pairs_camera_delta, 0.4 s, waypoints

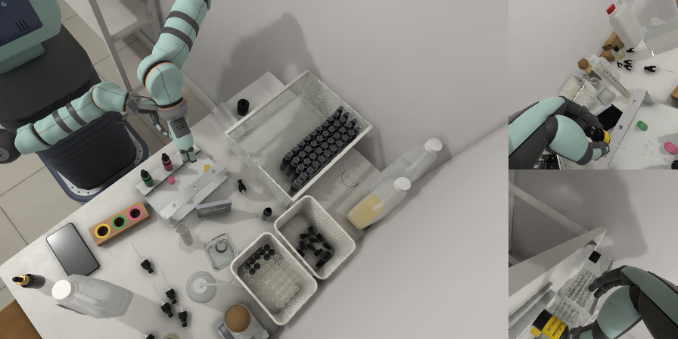R -228 -125 956, 65 76 8, 69 -64 34, 54, tips 12 6 104, 20 73 105, 6 72 106. L -171 -40 809, -8 38 92, -50 -81 29, 14, tips 13 -27 104, 20 -55 105, 5 -53 105. Base. Camera 928, 9 -38 -92

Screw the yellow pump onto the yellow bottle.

R: position x=+0 y=+0 z=+0 grip=+1 thumb thumb_x=+0 thumb_y=+0 thumb_z=+0 index index_x=+0 index_y=+0 index_z=+0 middle middle_x=+0 middle_y=+0 middle_z=+0 | L: position x=-12 y=-48 z=+26 rotation rx=+1.8 ry=-7.0 rz=-15.7 grip=-14 thumb thumb_x=+1 thumb_y=-10 thumb_z=-3 index index_x=-1 index_y=+5 index_z=-1 middle middle_x=-1 middle_y=+5 middle_z=-2 | base forward=+0 left=+0 turn_left=+0.0
